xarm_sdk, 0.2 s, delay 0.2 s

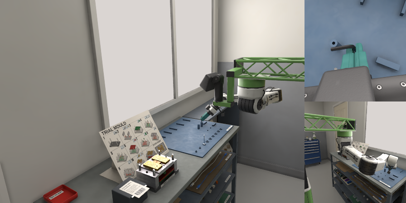R 747 -266 75, 61 35 -71, 51 -86 1, 5. Base. Camera -3 1361 717, 58 -77 -26, -80 -59 -6
arm.set_servo_cartesian([746.7, -266.2, 75.0, 179.3, -44.7, 31.0])
arm.set_gripper_position(42)
base.move(0.0, 0.0, 0.0)

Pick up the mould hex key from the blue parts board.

arm.set_servo_cartesian([746.8, -266.5, 74.6, 179.4, -44.7, 30.9])
arm.set_gripper_position(207)
base.move(0.0, -0.1, 0.0)
